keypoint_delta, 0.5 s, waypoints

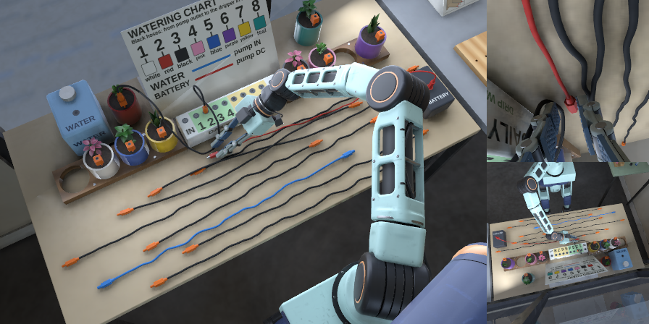R -74 1172 557, -64 71 -30, 43 1 -90, 25. Base. Camera 1200, -1 92 40, 100 1 0

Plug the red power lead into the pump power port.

R494506495512502477491502522 B500500500
